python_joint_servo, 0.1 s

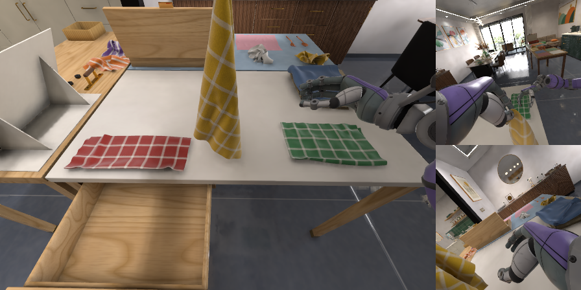R joints 35 48 9 124 72 -49 66, 517 -205 1028, 28 90 -33, 95 -30 0, 46, tips 15 17 124, 21 77 125, 4 77 125, -12 78 121. L joints 145 9 -69 30 126 -99 -24, 552 -3 1266, -31 -21 -93, -33 94 -10, 0, tips 16 -43 122, 22 -56 126, 4 -54 124, -13 -51 122. Torso joints 377. Base. Head 0 50. Camera 180 0 1252, 64 0 -77, 0 -100 0
right.servo_j([0.604, 0.842, 0.161, 2.169, 1.265, -0.853, 1.148])
right.gripper.move(0.046)
right.move_thumb(0.015, 0.017, 0.124)
right.move_index(0.021, 0.077, 0.125)
right.move_middle(0.004, 0.077, 0.125)
right.move_ring(-0.012, 0.078, 0.121)
left.servo_j([2.525, 0.150, -1.210, 0.530, 2.198, -1.731, -0.419])
left.gripper.move(0.000)
left.move_thumb(0.016, -0.043, 0.122)
left.move_index(0.022, -0.056, 0.126)
left.move_middle(0.004, -0.054, 0.124)
left.move_ring(-0.013, -0.051, 0.122)
torso.move(0.377)
base.move(0.000, 0.000, 0.000)
head.move(-0.001, 0.872)

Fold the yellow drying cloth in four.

right.servo_j([0.570, 0.818, 0.174, 2.201, 1.212, -0.842, 1.192])
right.gripper.move(0.044)
right.move_thumb(0.015, 0.018, 0.124)
right.move_index(0.021, 0.075, 0.125)
right.move_middle(0.004, 0.075, 0.125)
right.move_ring(-0.012, 0.077, 0.121)
left.servo_j([2.551, 0.055, -1.202, 0.334, 2.195, -1.828, -0.558])
left.move_thumb(0.017, -0.057, 0.116)
left.move_index(0.020, -0.045, 0.121)
left.move_middle(0.004, -0.050, 0.122)
head.move(0.000, 0.869)
